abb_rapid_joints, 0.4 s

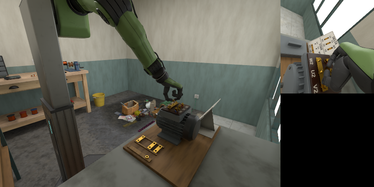R joints -45 68 98 -37 91, 298 -549 209, 0 -13 -99, 81 -58 7, 3, tips 18 34 106, 19 58 107, 7 45 63, -10 43 56. Torso joints 944. Base. Camera -271 -861 469, 68 66 -32, 70 -72 -1
MoveAbsJ [-45.0,68.0,98.0,-37.3,90.6], vmax, fine, tool0;
g_MoveTo 2.5;
Set_thumb [17.7,33.8,106.2];
Set_index [18.5,57.5,107.4];
Set_middle [6.6,45.2,62.6];
Set_ring [-9.9,43.1,56.0];
Set_torso [943.5];
Set_base [0.0,0.0,0.0];

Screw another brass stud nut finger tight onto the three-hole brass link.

MoveAbsJ [-43.7,66.3,97.2,-36.7,88.6], vmax, fine, tool0;
g_MoveTo 0.0;
Set_thumb [17.8,39.0,104.0];
Set_index [19.7,51.7,103.7];
Set_ring [-9.9,43.2,56.0];
